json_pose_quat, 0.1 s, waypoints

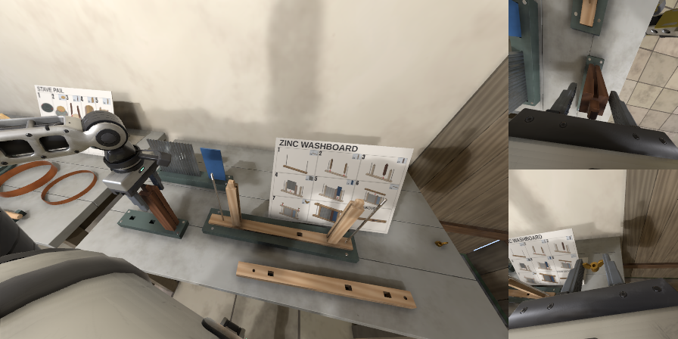R 496 -431 332, 82 39 -41, 43 -90 0, 35. L 258 410 200, 0 0 -100, -97 -23 0, 60. Base. Head 24 45. Camera 115 33 584, 65 29 -70, 41 -91 0
{"right": {"position": [0.496, -0.431, 0.332], "rotation": [0.120, -0.820, -0.183, -0.529], "gripper": 0.035}, "left": {"position": [0.258, 0.410, 0.200], "rotation": [0.001, -0.784, 0.621, 0.000], "gripper": 0.060}, "base": [0.000, 0.000, 0.000], "head": [0.419, 0.779]}

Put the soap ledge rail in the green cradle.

{"right": {"position": [0.495, -0.431, 0.332], "gripper": 0.025}, "left": {"rotation": [0.002, -0.785, 0.620, 0.001]}, "base": [0.000, 0.000, -0.001]}
